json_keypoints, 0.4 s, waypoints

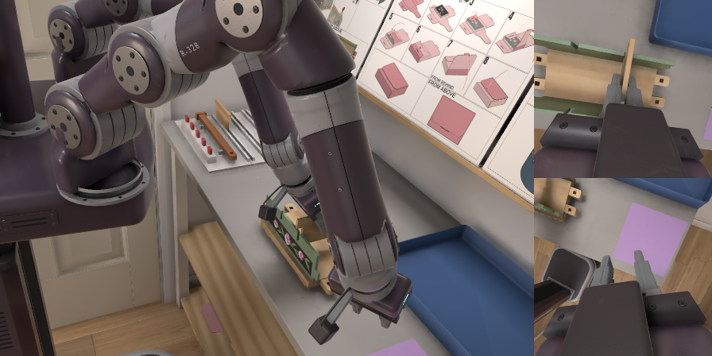R 406 -428 183, 40 30 -87, 60 -80 0, 34. L 472 -124 101, 49 6 -87, 12 -99 0, 10. Base. Camera 54 -876 734, 30 79 -53, 95 -32 7
{"right": {"points": [358.3, -464.3, 287.1, 390.0, -406.5, 183.3, 422.2, -449.5, 183.0]}, "left": {"points": [413.3, -131.6, 205.2, 473.5, -138.7, 100.6, 469.9, -109.3, 100.7]}, "base": [0.0, 0.0, 0.000]}

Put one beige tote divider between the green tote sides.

{"right": {"points": [358.1, -463.6, 287.4, 389.7, -406.3, 183.3, 421.8, -449.3, 183.3]}, "left": {"points": [413.0, -130.4, 200.5, 472.9, -134.1, 96.2, 470.6, -114.1, 96.0]}, "base": [-0.1, -0.1, 0.000]}
